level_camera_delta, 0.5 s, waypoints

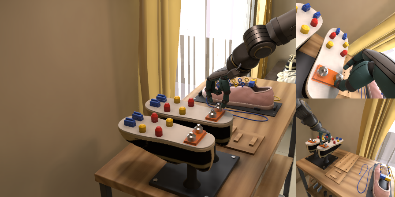R 167 419 862, -3 100 -1, -62 -1 78, 20, tips 12 18 105, 12 63 105, 6 37 62. Base. Camera 612, -2 42 91, 100 6 0

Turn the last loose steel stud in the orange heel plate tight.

R505498501501475497496t501505500i500496500m500500500
